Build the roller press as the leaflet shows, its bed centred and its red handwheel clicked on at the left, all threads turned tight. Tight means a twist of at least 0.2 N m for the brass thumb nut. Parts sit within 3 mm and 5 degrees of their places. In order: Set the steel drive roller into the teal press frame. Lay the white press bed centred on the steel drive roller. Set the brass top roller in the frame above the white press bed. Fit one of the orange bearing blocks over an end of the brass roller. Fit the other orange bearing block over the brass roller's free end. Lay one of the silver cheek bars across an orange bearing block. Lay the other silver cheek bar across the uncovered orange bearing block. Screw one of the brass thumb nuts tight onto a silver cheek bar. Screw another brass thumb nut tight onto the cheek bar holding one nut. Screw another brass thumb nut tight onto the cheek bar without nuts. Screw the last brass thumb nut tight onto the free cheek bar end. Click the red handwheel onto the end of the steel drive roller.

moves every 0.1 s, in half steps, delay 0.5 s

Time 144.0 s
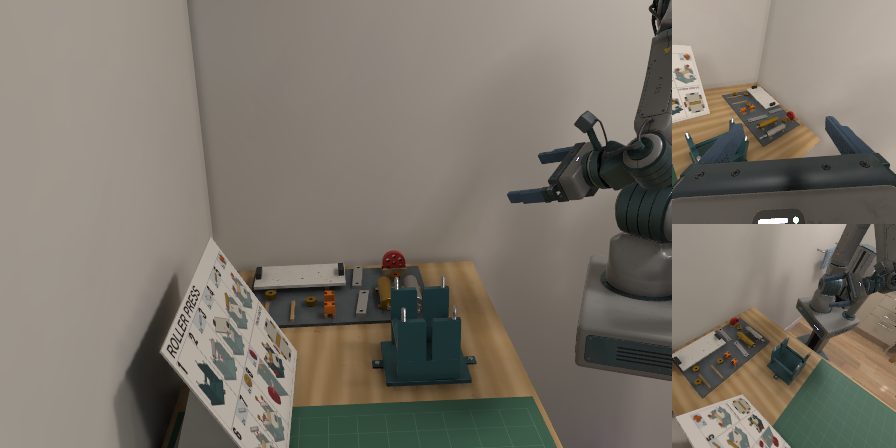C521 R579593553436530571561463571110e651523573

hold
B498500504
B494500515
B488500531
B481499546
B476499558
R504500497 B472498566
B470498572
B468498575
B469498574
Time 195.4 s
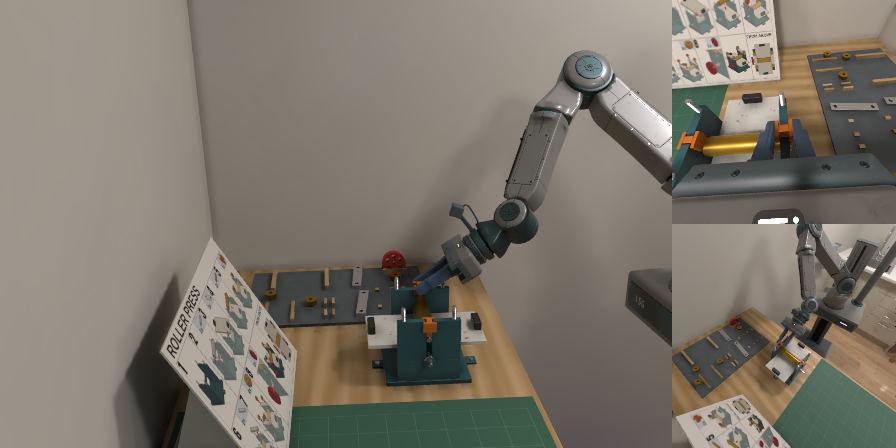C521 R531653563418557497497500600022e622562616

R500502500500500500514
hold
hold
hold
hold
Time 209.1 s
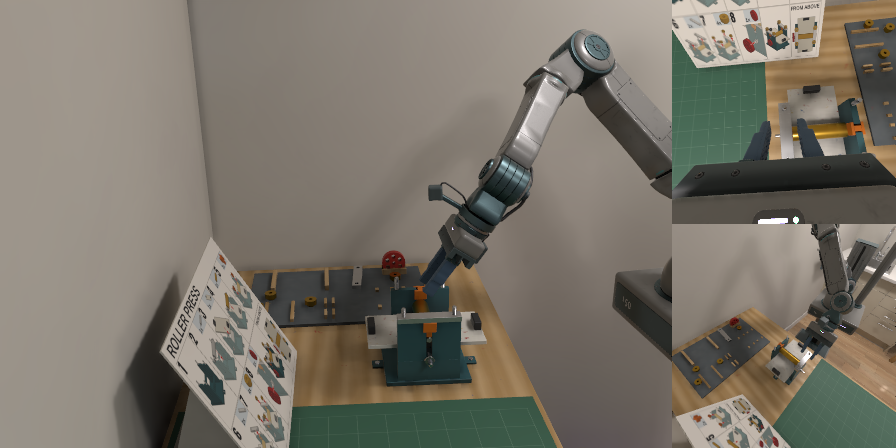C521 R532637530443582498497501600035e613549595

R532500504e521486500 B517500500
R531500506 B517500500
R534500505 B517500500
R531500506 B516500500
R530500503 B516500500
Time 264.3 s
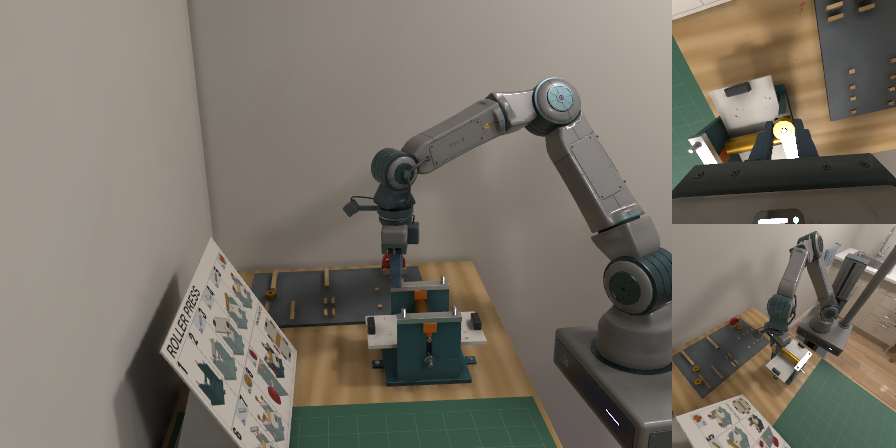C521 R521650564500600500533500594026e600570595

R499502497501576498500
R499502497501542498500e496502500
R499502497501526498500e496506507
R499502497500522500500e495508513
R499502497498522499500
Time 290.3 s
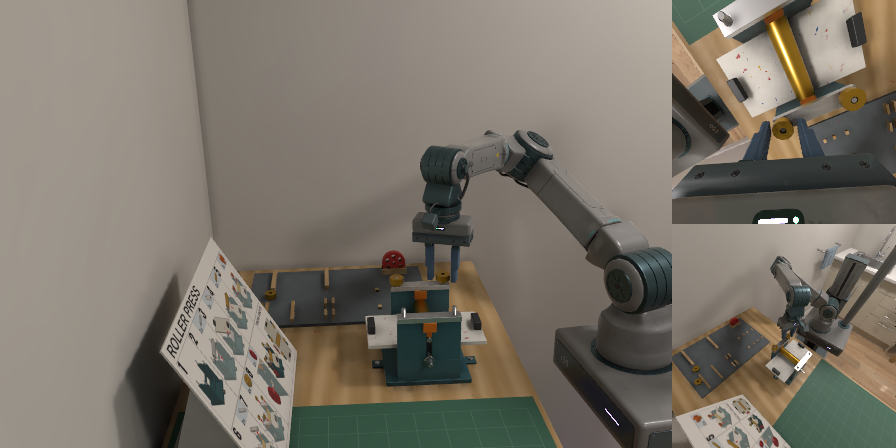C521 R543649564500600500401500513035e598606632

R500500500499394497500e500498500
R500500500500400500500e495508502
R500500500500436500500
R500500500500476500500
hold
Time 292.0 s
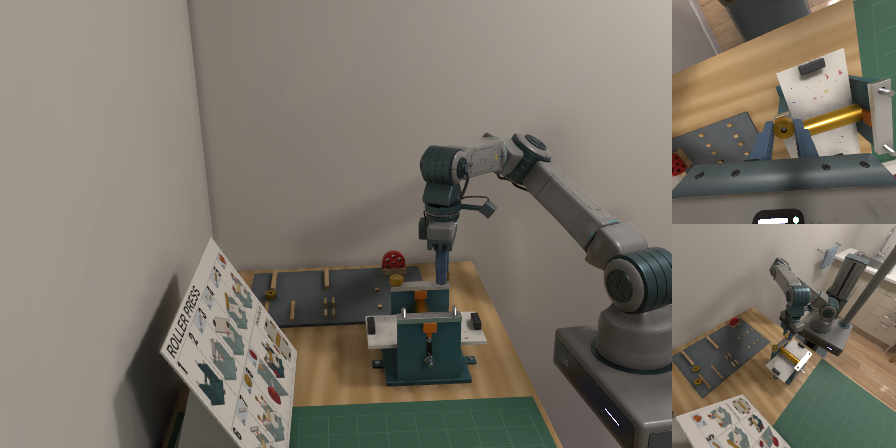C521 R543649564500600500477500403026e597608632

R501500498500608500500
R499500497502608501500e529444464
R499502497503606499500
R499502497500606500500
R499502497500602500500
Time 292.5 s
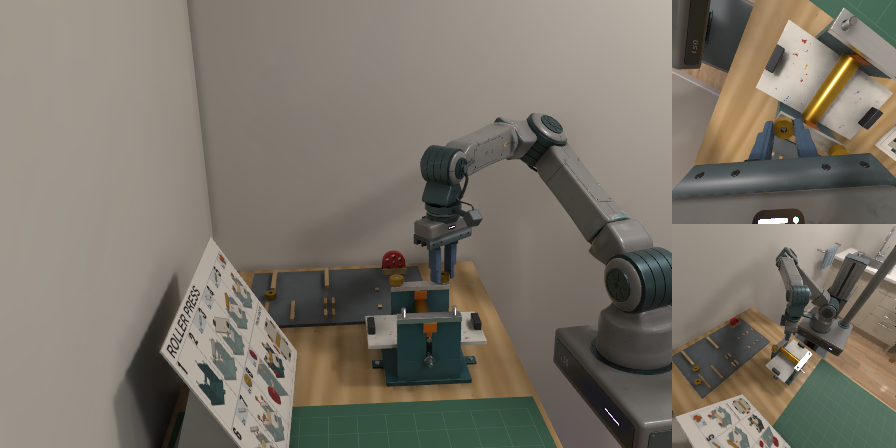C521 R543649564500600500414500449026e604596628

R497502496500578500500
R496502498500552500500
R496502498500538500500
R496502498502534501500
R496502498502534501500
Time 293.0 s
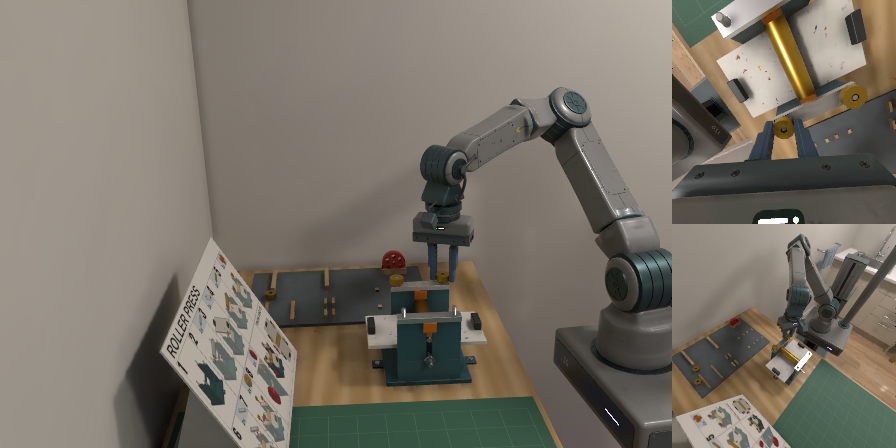C521 R544649564501600500410500543026e613581618

R496502498500538500500
R497502496500562500500
R497502496502590501500
R496502498502604501500e510474460
R496502498502606501500e501494489
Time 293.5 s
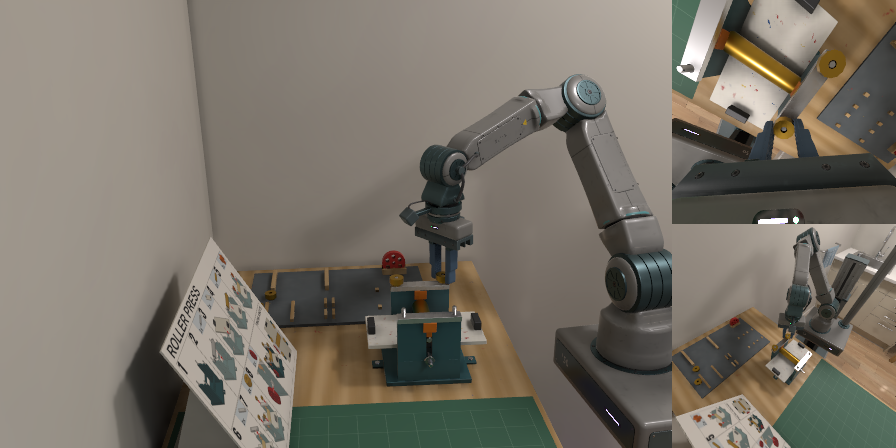C521 R544649564501600500441500581026e617572609

R496502498502606501500e498496495
R496502498502606501500e501494489
R496502498502606501500e500496491
R496502498502606501500e497498496
R496502500503606499500e496500498
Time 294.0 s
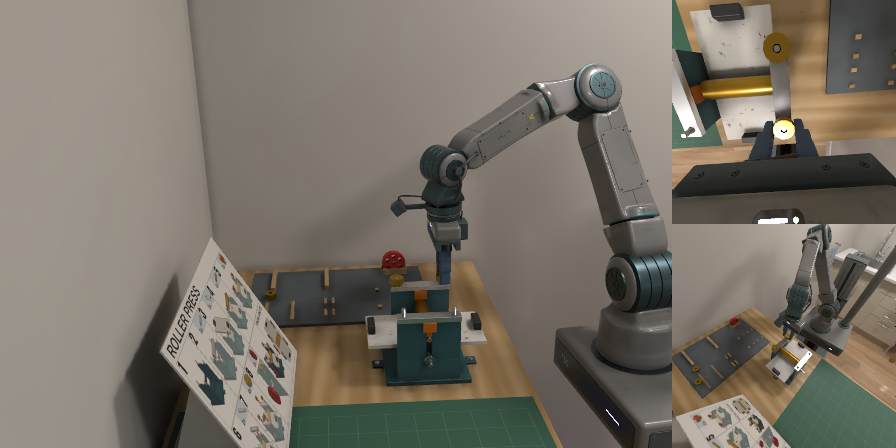C521 R544649564501600500515500599026e620566600

R497502501503606499500e496500498
R497502501503606499500e498500499
R497502501503600499500e496502503
R498502499503564499500e495504504
R498502499502524501510
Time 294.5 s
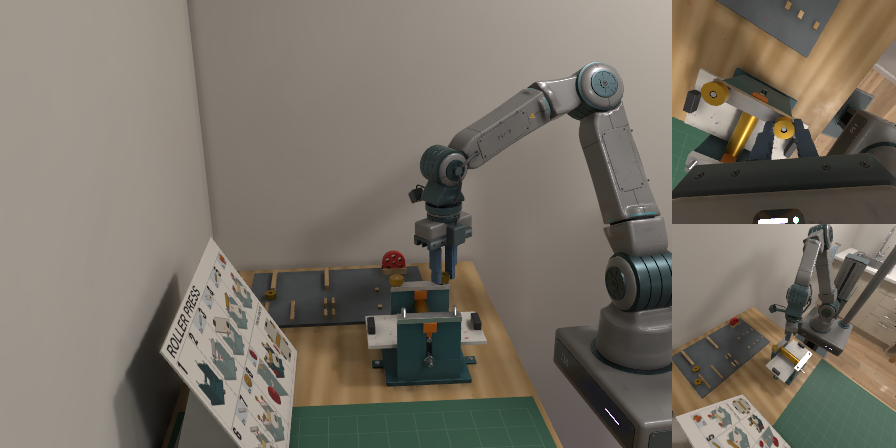C521 R544649564500600500591500542026e621565599

R500502500500502500509
hold
R500500500
R500500500500492500500
R500500500500456500500
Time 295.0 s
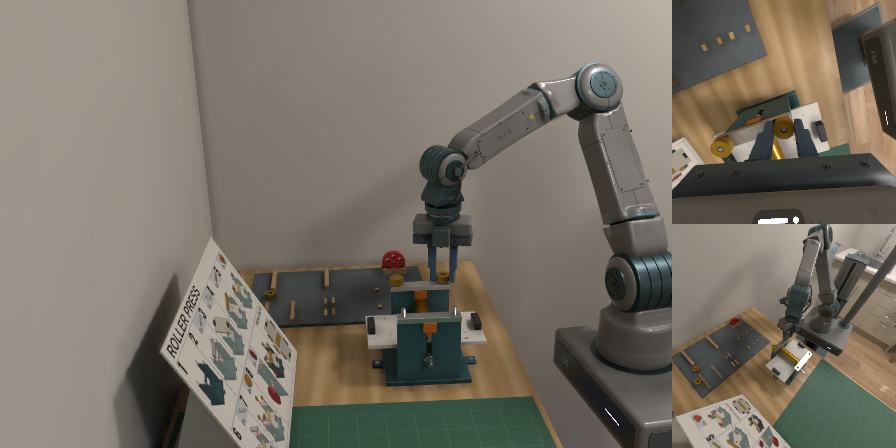C521 R543649564500600500597500476026e620565599

R500500500500416500500
R499500502500398500500
R499500502500394500500e471556569
R500498500498394499500
R500500500498394499500
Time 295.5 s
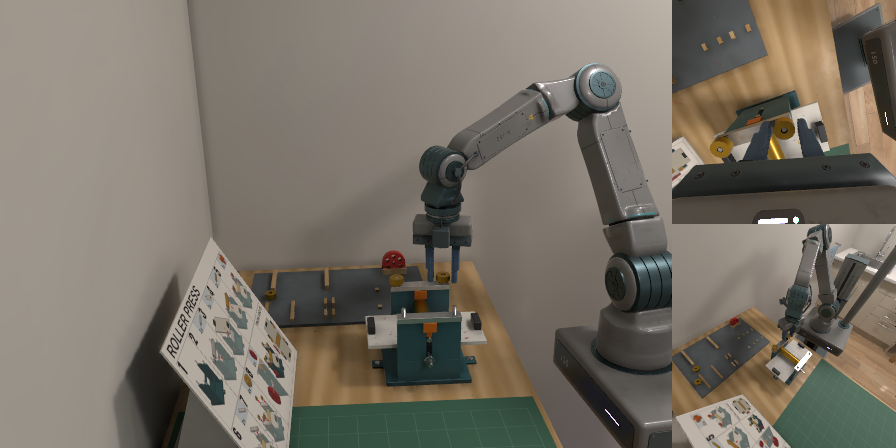C521 R543649564500600500599500489035e620567602

R500500500500394500500
R500500500500392500500e468560546
R500500500500394500500
R500500500498394499500e465564538
R500500500498394499500
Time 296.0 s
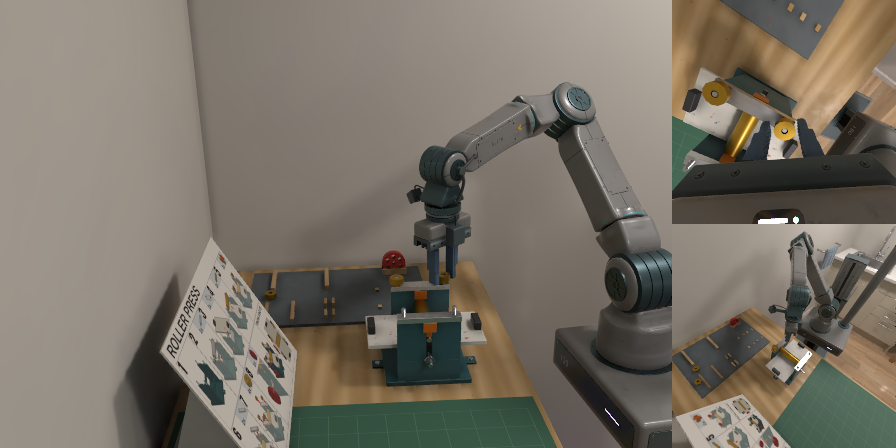C521 R543649564501600500573499569035e614578616

R499500502500394500500
R500500500500394500500e465560522
R501500498500394500500
R500502500500394500500e484528507
R500500500500392500500e501496498
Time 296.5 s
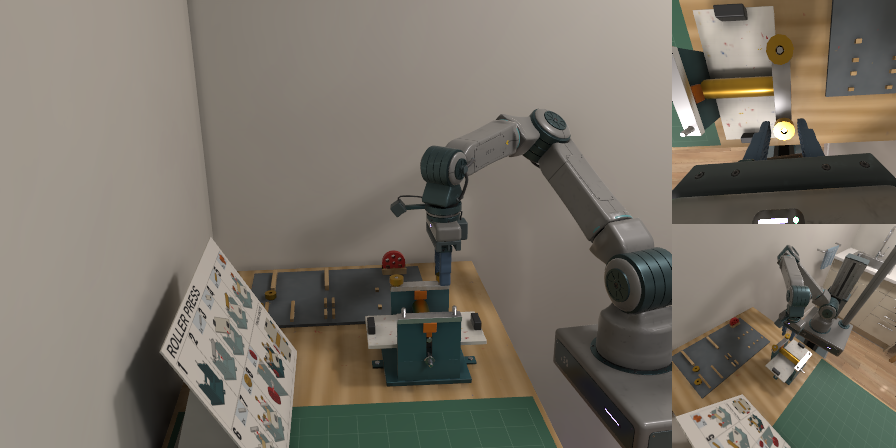C521 R543649564501600500474500596035e604597629

R500498500501392498500e506488497
R500500500499394497500e497502501
R500500500498394499500e499504502
R500500500498394499500e503496499
R500500500500394500500e496502498
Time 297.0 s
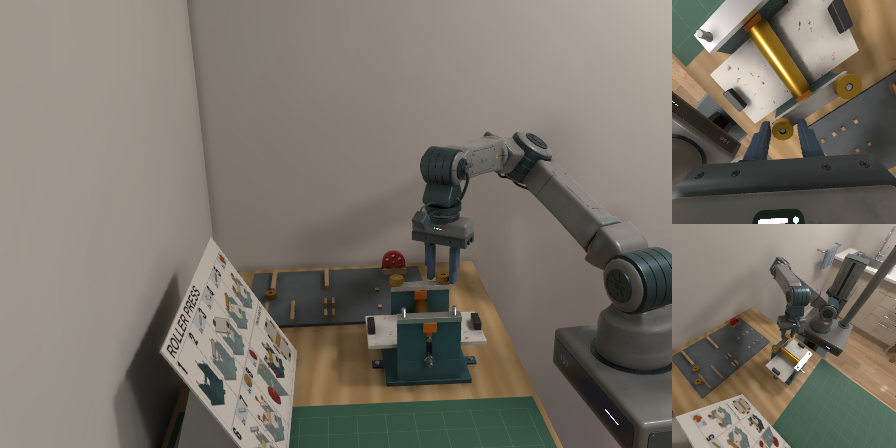C521 R543649564500600501405500532035e599606632

R500500500500392500500e497504501
R500500500500392500500e503496499
R500500500500400500500e500500500
R501500498500438500500
R500500500500476500500
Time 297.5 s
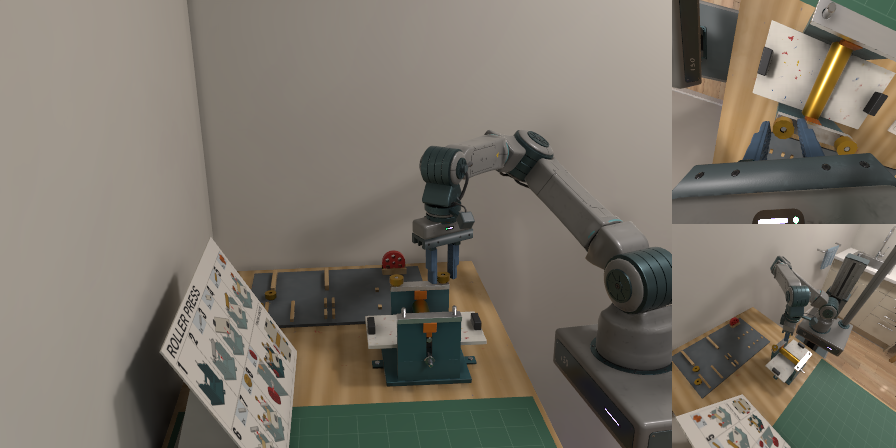C521 R543649564501600500415501447035e599606632

hold
hold
R500500500500502500480
hold
hold
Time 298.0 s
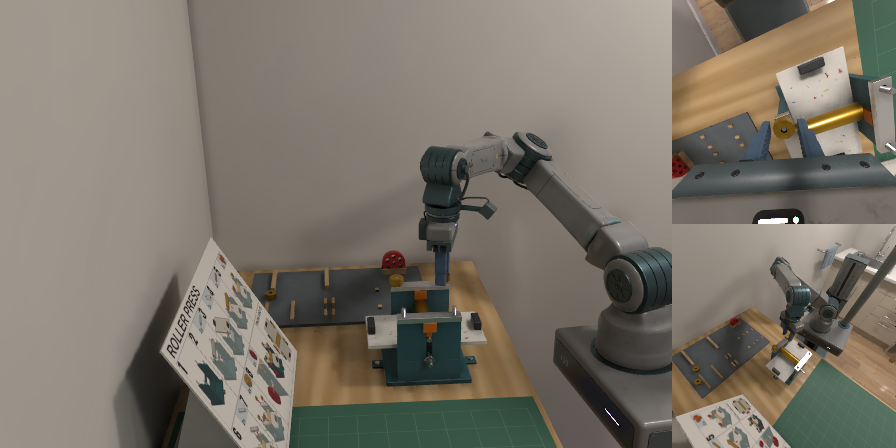C521 R543649564500600500476500403035e598607632

hold
hold
hold
R500500500500542500500
R500500500500586500500
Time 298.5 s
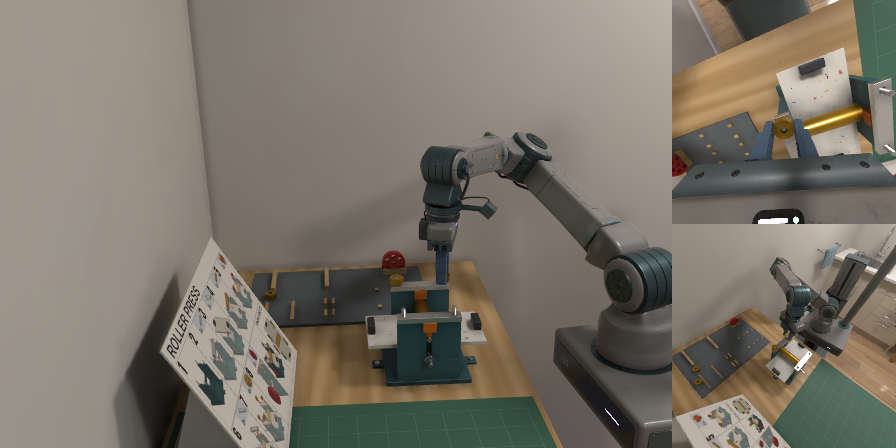C521 R543649564500600500476500403026e598607632

R500500500500606500500
R500500500500608500500
R500502500500608500500
R501502498500606500500
R499502497503606499500
R499502497503606499500
R499502497500606500500
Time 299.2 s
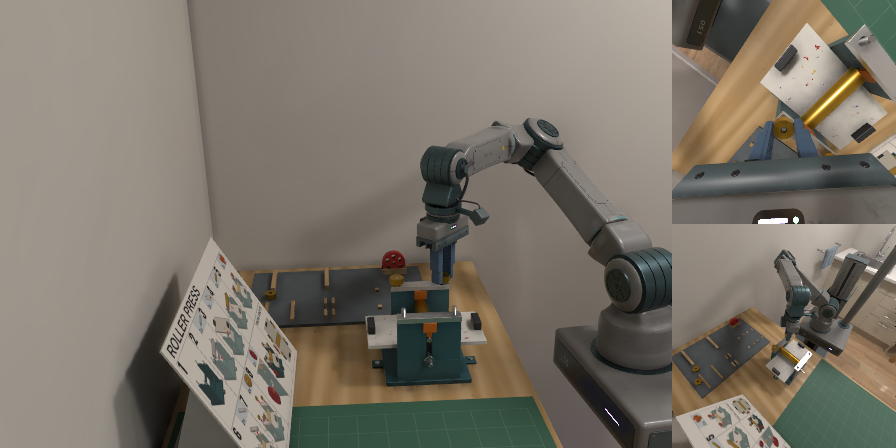C521 R543649564500600500426500433026e603599630

R499502497500606500500
R499502497502606501500
R497502496502602501500
R496502498502578501500
R496502498502552501500
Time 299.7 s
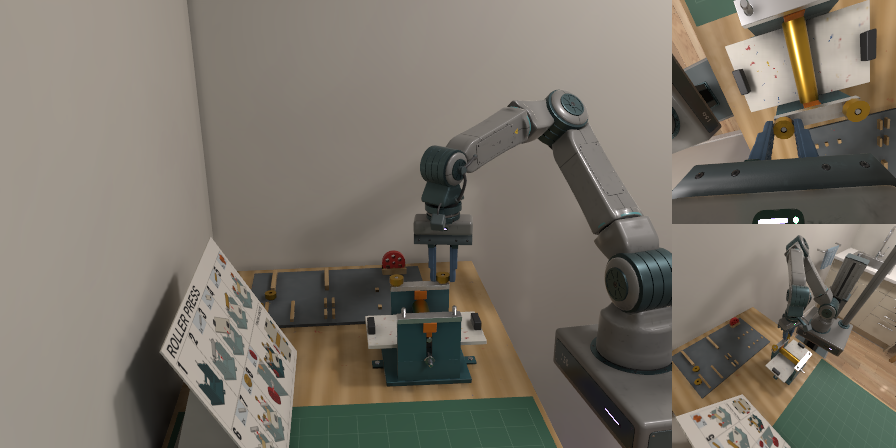C521 R544649564501600500406500534026e613579617

R496502498500538500500
R496502498500534500500
R496502498502534501500
R496502498502540501500e501490485
R496502498502564501500e500498496
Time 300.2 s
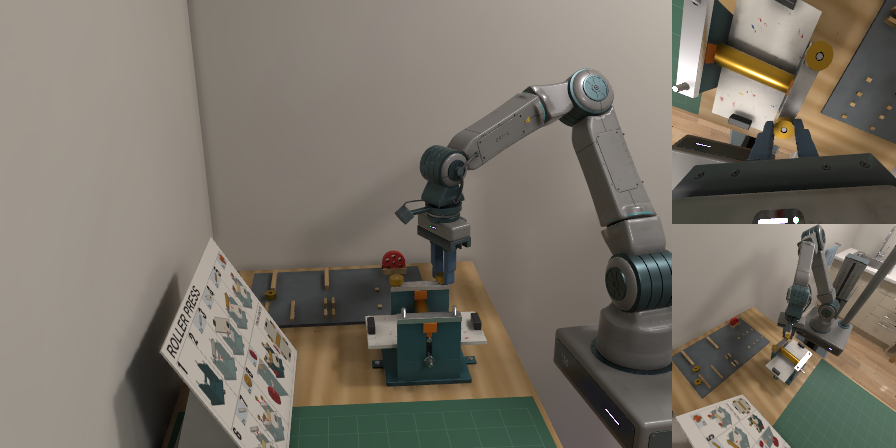C521 R544649564501600500457500590026e619568604

R496502498502588501500e498500499
R496502498502602501500e498500499
R496502498502606501500e498500499
R496502498502606501500e498500499
R496502498502606501500e498500499
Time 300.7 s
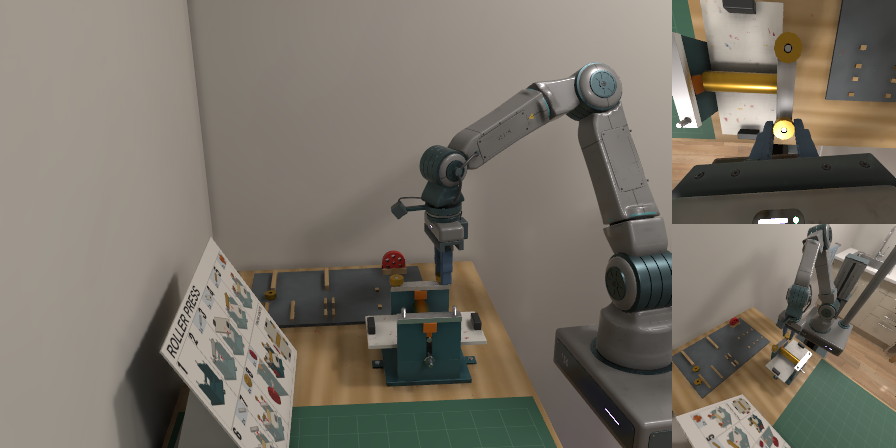C521 R544649564501600500498500600026e620565600

R498502499503606499500e496500498
R498502499503606499500e496500498
R498502499503606499500e496500498
R498502499503600499500e497498496
R498502499503564499500
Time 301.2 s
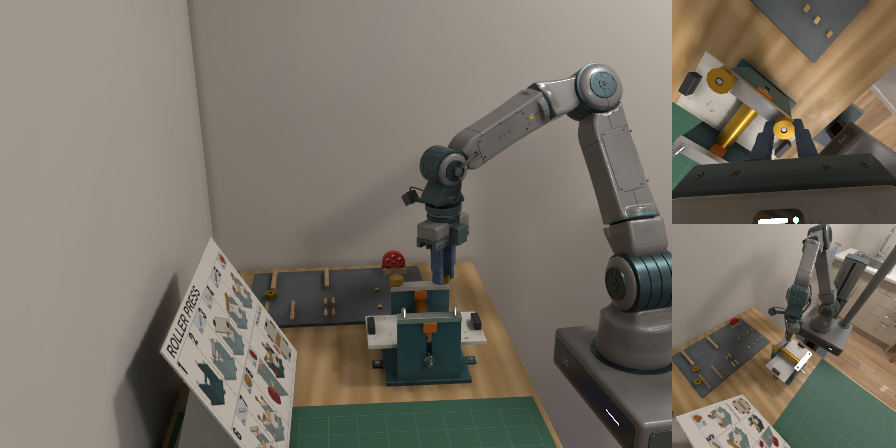C521 R544649564501600500581500559026e620565599

R498502499502524501510
R498502499500502500509
R500502500500490500500
R502500501500454500500e489522537
R502500501500414500500
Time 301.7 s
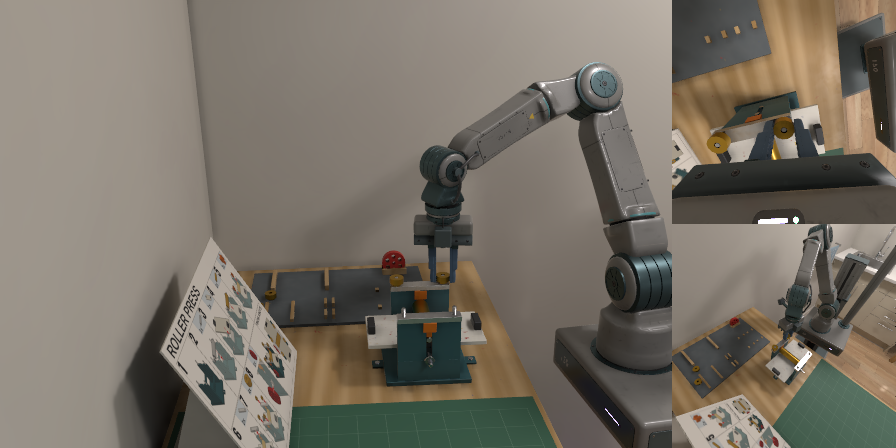C521 R543649564500600500597500477026e620564598

R499500502498394499500
R500500500500390500500
R500498500500390500500e470558563
R500500500500392500500
R499500502500392500500
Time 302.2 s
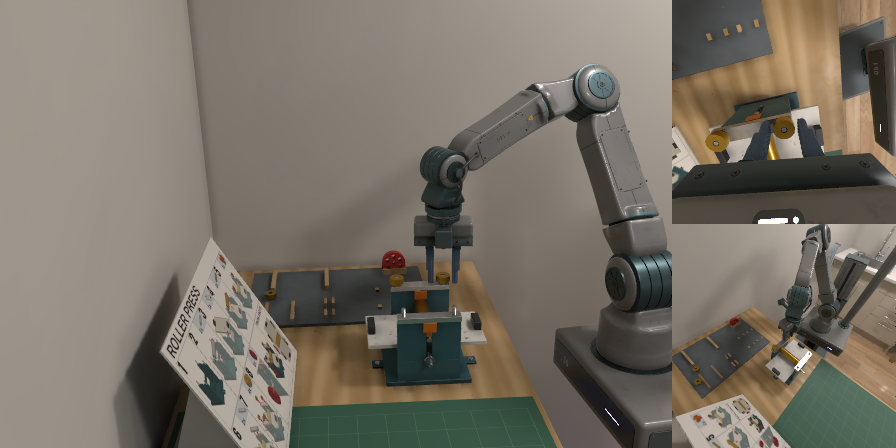C521 R543650564500600500600500508035e619568605

R500500500500390500500e465564547
R500500500498390499500
R499500502498392499500
R500500500500392500500e465562531
R500500500500390500500
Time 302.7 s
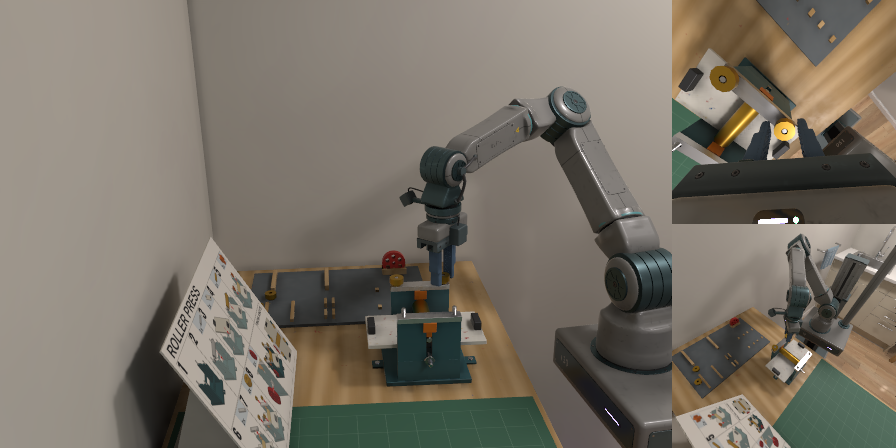C521 R543650564500600500556500583035e613580618

R500502500500390500500
R500500500500392500500e475540512
R500500500500392500500e483528506
R500500500501390498500e493508501
R500500500501390498500e499496497
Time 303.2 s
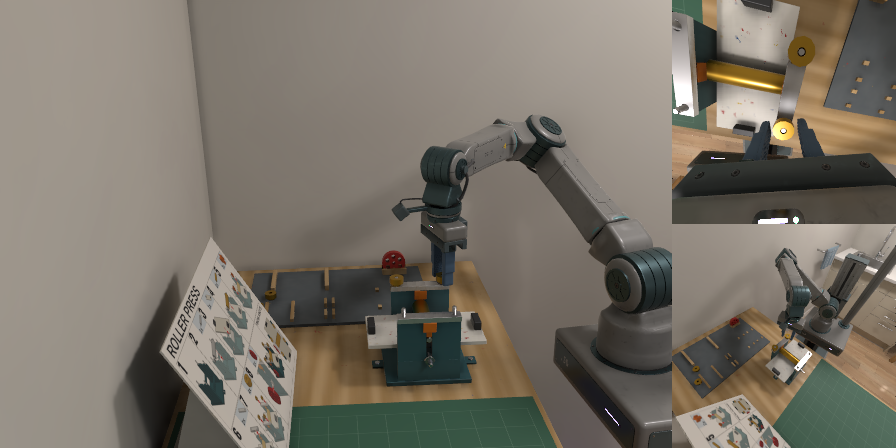C521 R543650564500600500459500591035e604597629

R501500498500390500500e501496498
R500500500498390499500e502500501
R500500500498390499500e499504502
R500500500500392500500e497504501
R500500500500390500500e500500500
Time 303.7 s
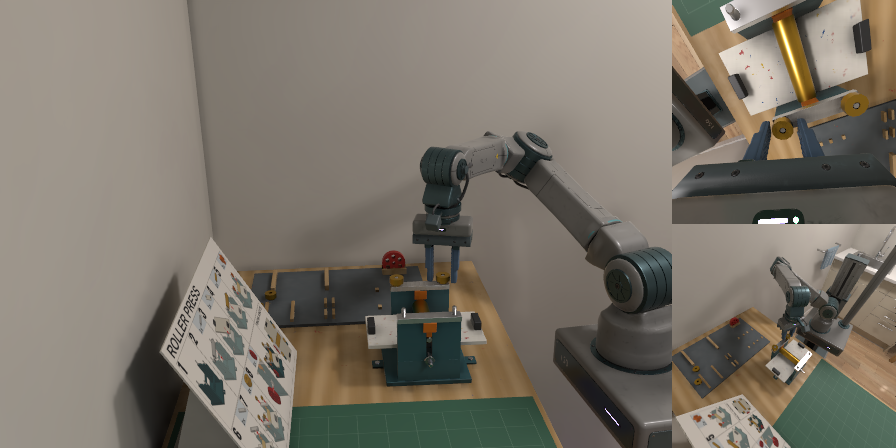C521 R543650564500600501400500504035e598606632

R500500500500390500500e504492497
R500500500500390500500e498502499
R500500500501390498500e495508502
R500500500499398497500e493510501
R500498500500436500500
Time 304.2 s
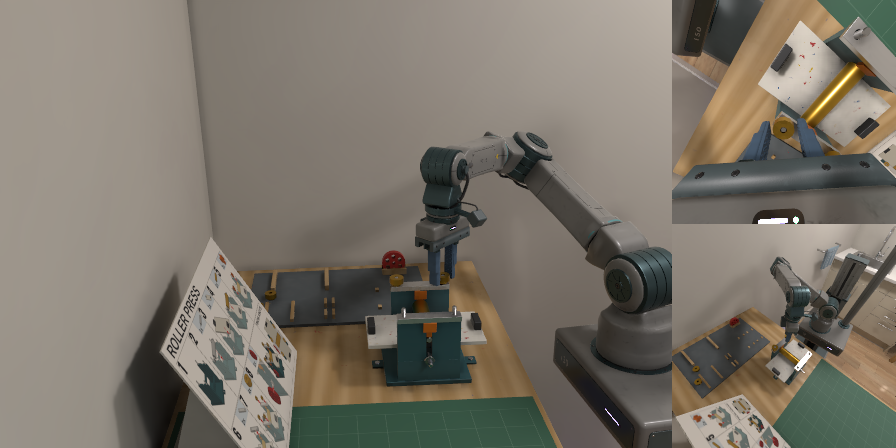C521 R543650564500600500435500424035e598607632

R500500500500476500500
R500500500
hold
hold
R500500500500500500480
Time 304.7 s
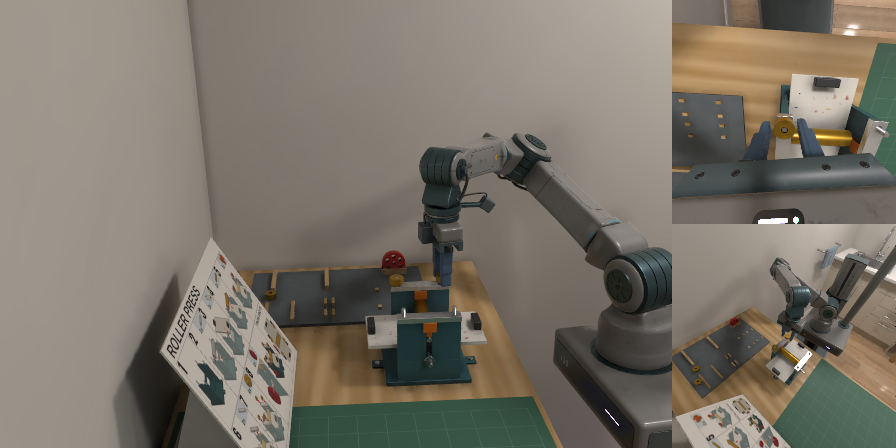C521 R543650564500600500527500404035e597608632

hold
hold
hold
hold
hold
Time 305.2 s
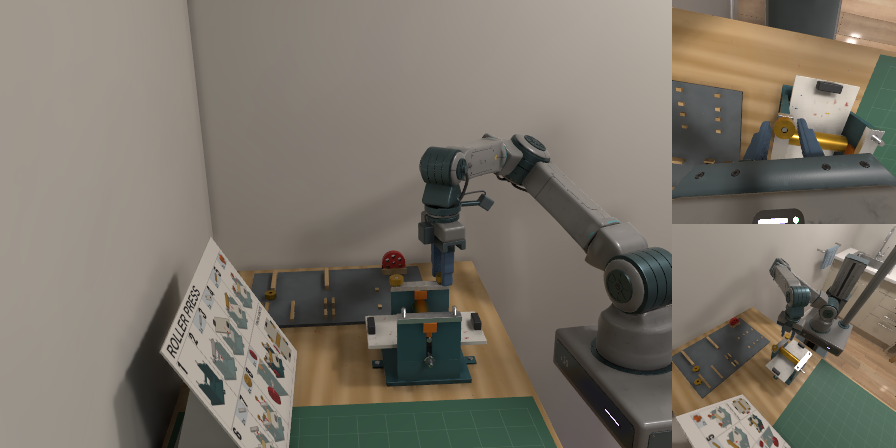C521 R543650564501600500528500404033e597608632

R499500502500544500500
R500500500502586501500
R500500500502604501500
R500500500502606501500
R500500500502606501500
R500502500502606501500
R501502498502606501500
R501502498503606499500
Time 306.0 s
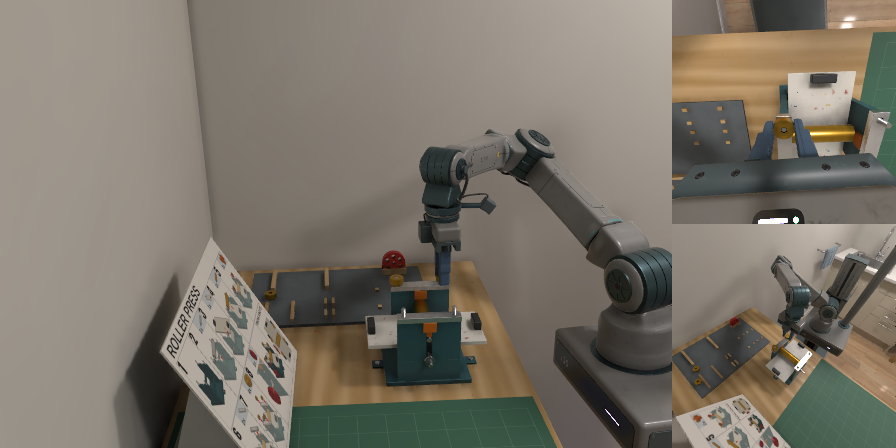C521 R543650564501600500489500401026e602600630

R499502497503604499500
R499502497500604500500
R499502497500606500500
R499502497502606501500
R499502497502604501500
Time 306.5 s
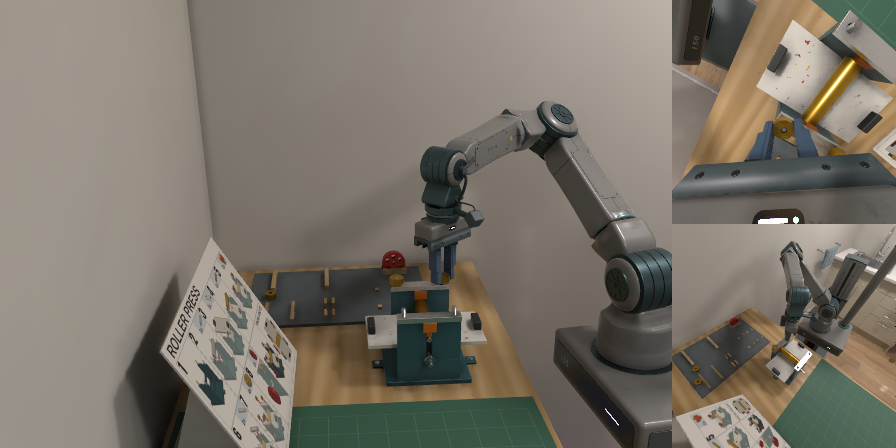C521 R543650564500600500416500445026e609587623

R497502496502604501500
R497502496502606501500e513466448
R497502496502606501500e505484475
R496502498500604500500e499496493
R496502498502604501500e498500499
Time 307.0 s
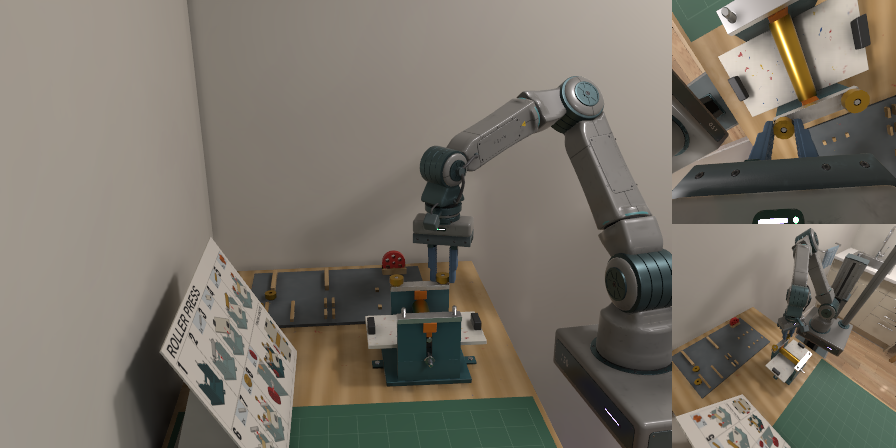C521 R544649564500600500412500547026e618570606

R496502498502606501500e497502501
R496502498502606501500e496502503
R496502498502604501500e497500501
R496502498502604501500e497500501
R496502498502604501500e498500499
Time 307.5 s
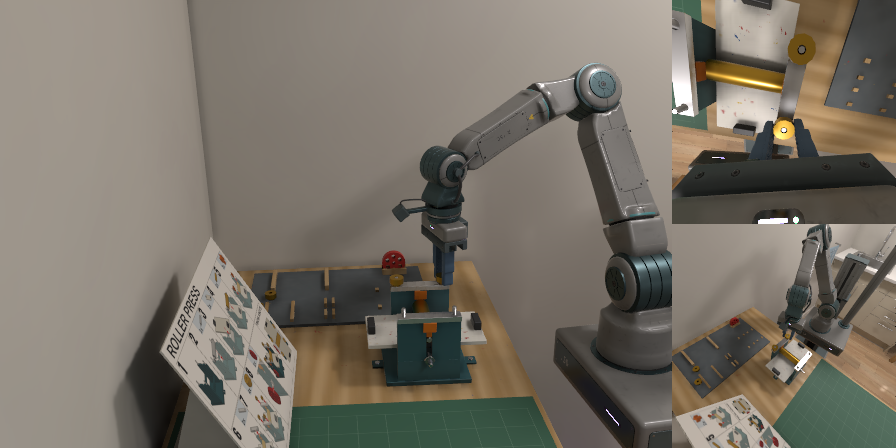C521 R544649564501600500479500598026e620565600

R498502499503606499500e499496493
R498502499503606499500e499496490
R498502499503600499500e498498495
R498502499503570499500e495502504
R498502499503540499500
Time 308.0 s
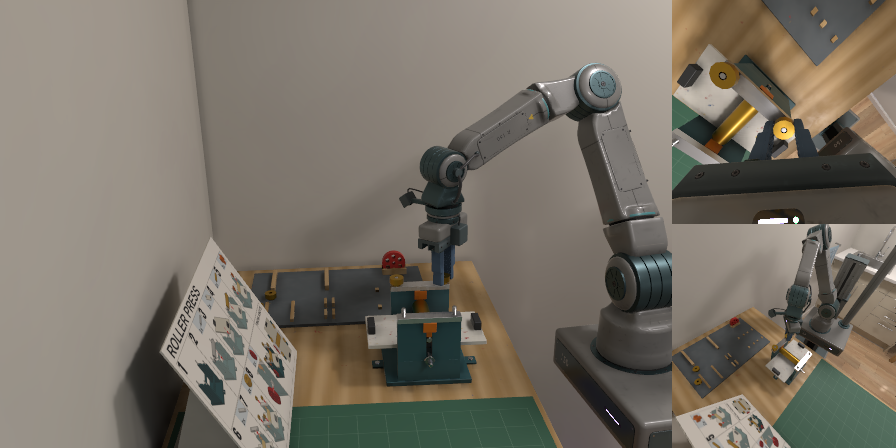C521 R544650564501600500569500573026e620565600

R498502499500526500500e498498495
R498502499500524500500e498502504
R500502500500522500500e496508511
R500502500500522500500
R500502500500524500500
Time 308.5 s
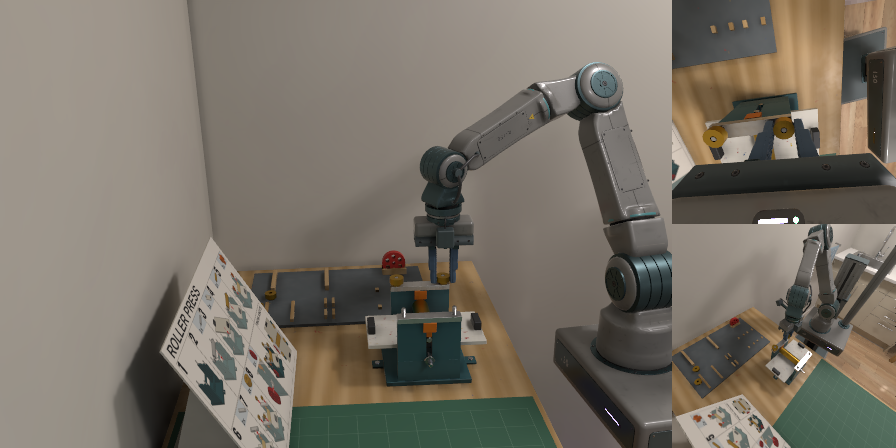C521 R543650564500600500600500494026e620565599

R500502500500522500500
R500502500500514500500
hold
hold
R500502500501502498511
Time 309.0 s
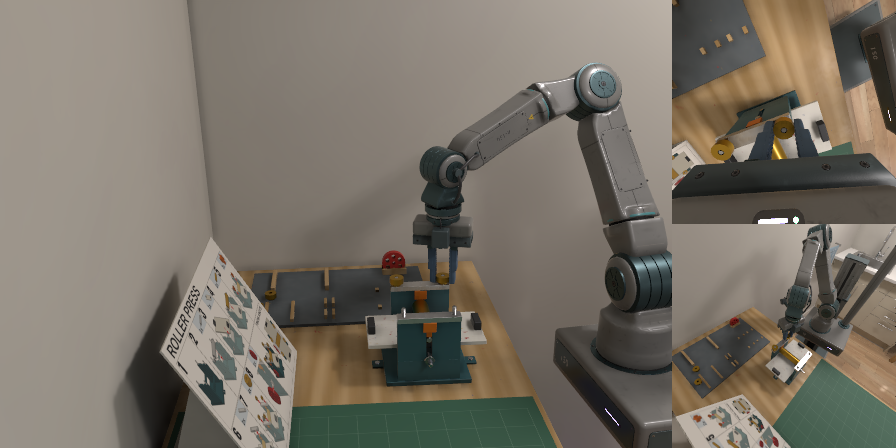C521 R543650564500600500595500470026e621564598

hold
R498502499500502500500
R500500500
R500498500
R500492500e502502505
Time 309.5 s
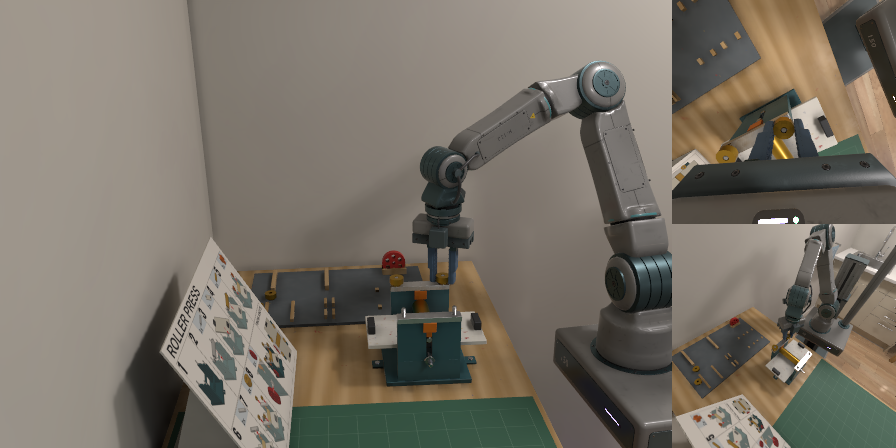C521 R543650564500600500593500463026e621564597

R500484500
R500476500
R500472500
R500480500
hold
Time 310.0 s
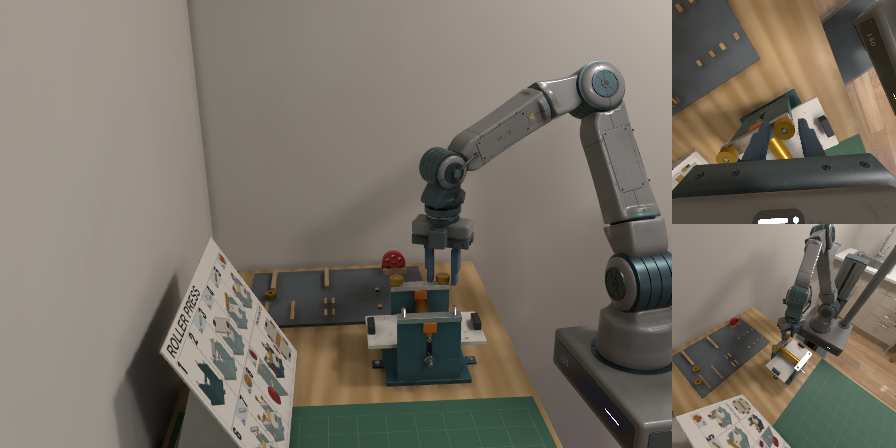C521 R543650564500600500592500461037e621564597

hold
hold
R487496499500490500500
R471490498500478500500
R450488500500454500500
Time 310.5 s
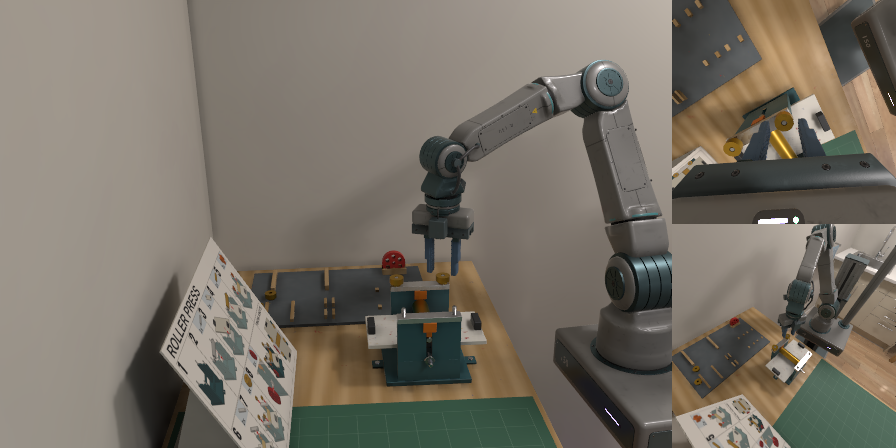C521 R543644564500600500592500461037e622563596

R432488499500434500500
R423496499500424500500e414558544
R426506498499426502500e415560538
R444512499499444502500
R462514498500466500500
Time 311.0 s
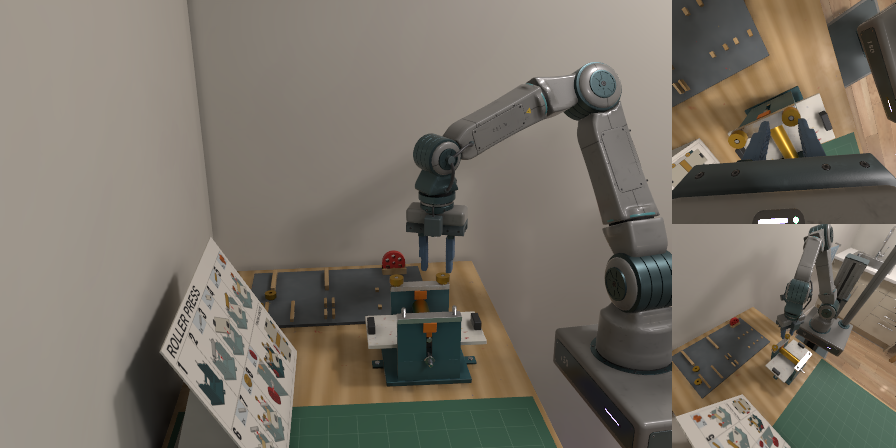C521 R539643564500600500596500472037e619565598

R483508498
R493502501
R500500500499500502500
hold
hold
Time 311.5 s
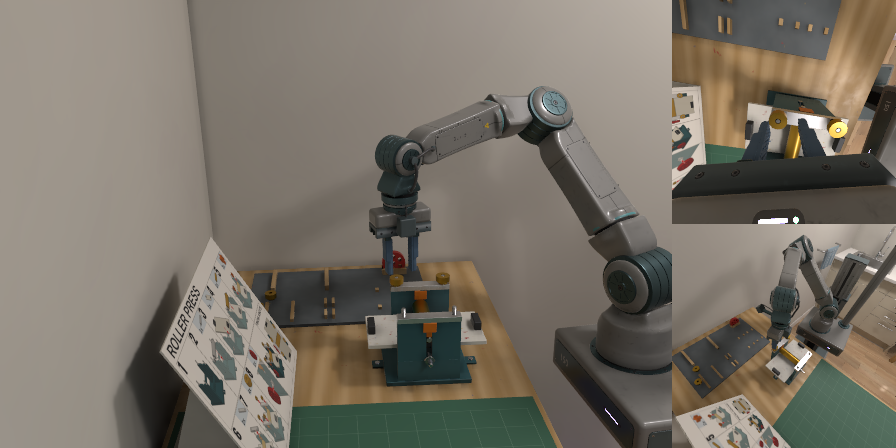C521 R521644563501600500594499533037e598579607

R502500501500498500500
R502504501502494501500
R502512501
R500518500500496500500
R499520502
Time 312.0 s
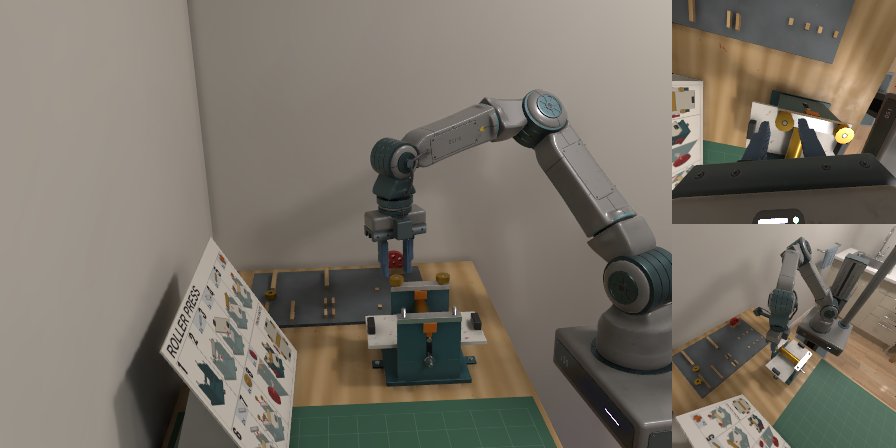C521 R520644563500600500594500534037e597579607

R499518502
hold
R501502498
hold
R500500500500500500478
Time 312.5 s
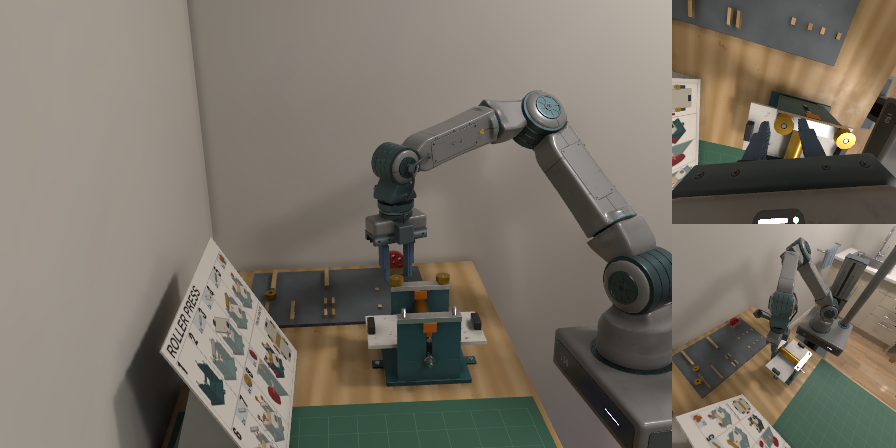C521 R520648564500600500593500538037e597580608

hold
hold
hold
hold
hold
R500500500500508500500
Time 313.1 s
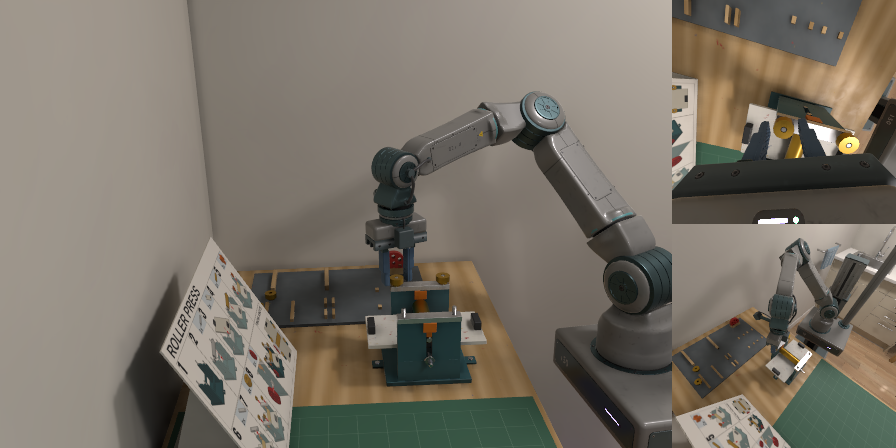C521 R521649563500600501593500538029e596580608

R500500500500516500500
R500500500500520500500
R500500500500520500500
R500500500500520500500
R500500500500518500500e502496496
R500500500500512500500
hold
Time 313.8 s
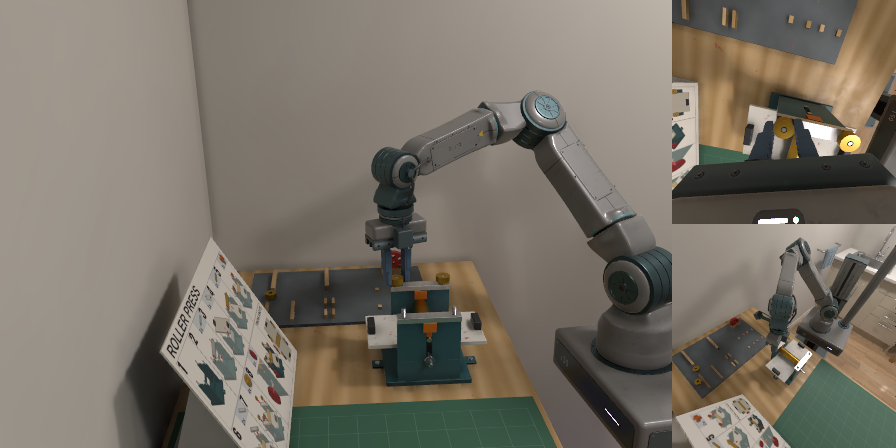C521 R521649563500600500594500533026e597580608

hold
R500500500500502500511
hold
hold
hold
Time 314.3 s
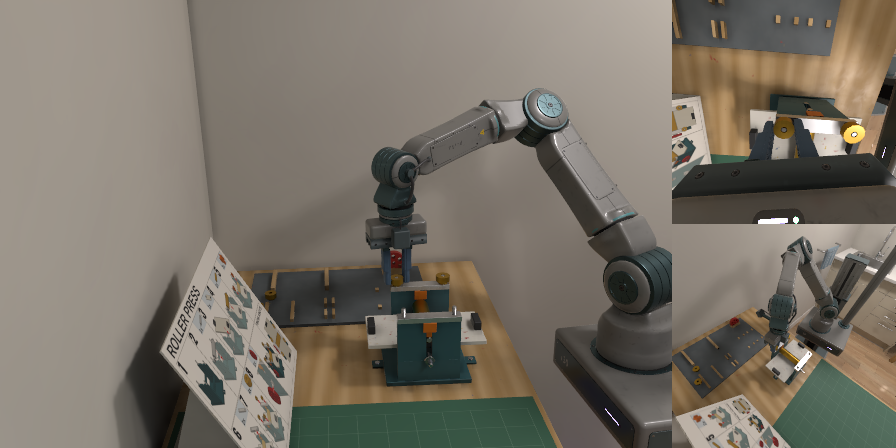C521 R520649563500600500598500519026e597578607

R500498500
R500492500
R500484500
R500476500
R500472500
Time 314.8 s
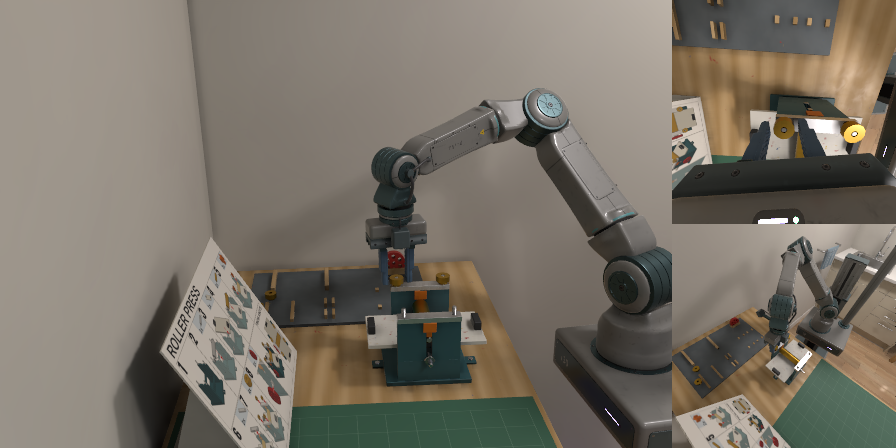C521 R520649563500600500598500518037e597578606

R501480498
hold
hold
hold
R487496511504498500500
